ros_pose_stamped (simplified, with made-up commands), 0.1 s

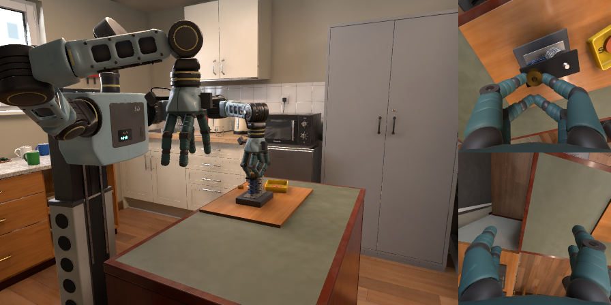R 482 -338 1144, 0 0 -100, 0 100 0, 112, tips 19 -66 131, 19 66 131, -19 66 131, -19 -66 131. L 536 134 986, 0 0 -100, 55 83 0, 16, tips 19 16 130, 19 -17 130, -19 -6 126, -19 5 126. Base. Camera 730 -904 1253, -27 95 -18, 96 27 -1
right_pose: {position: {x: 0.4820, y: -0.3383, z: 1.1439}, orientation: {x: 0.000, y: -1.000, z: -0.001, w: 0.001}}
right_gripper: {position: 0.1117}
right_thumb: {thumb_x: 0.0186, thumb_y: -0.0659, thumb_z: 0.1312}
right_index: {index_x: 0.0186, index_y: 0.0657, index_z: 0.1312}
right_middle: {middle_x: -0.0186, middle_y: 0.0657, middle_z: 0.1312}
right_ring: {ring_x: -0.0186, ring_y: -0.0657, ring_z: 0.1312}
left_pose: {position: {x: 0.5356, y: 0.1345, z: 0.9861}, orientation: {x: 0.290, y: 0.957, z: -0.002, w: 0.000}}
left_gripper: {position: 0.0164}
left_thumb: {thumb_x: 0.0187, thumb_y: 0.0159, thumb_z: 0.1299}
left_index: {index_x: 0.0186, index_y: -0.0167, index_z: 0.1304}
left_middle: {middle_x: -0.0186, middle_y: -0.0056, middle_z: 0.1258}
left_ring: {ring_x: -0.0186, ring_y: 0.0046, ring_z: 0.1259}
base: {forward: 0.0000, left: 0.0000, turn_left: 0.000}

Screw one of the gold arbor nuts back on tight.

right_pose: {position: {x: 0.4812, y: -0.3383, z: 1.1443}, orientation: {x: 0.000, y: -1.000, z: -0.001, w: 0.001}}
left_pose: {position: {x: 0.5261, y: 0.1276, z: 0.9865}, orientation: {x: 0.564, y: 0.826, z: -0.002, w: -0.001}}
left_gripper: {position: 0.0017}
left_thumb: {thumb_x: 0.0187, thumb_y: -0.0079, thumb_z: 0.1180}
left_index: {index_x: 0.0186, index_y: 0.0192, index_z: 0.1094}
left_middle: {middle_x: -0.0186, middle_y: 0.0163, middle_z: 0.1119}
left_ring: {ring_x: -0.0186, ring_y: -0.0172, ring_z: 0.1121}
base: {forward: -0.0002, left: 0.0002, turn_left: 0.000}
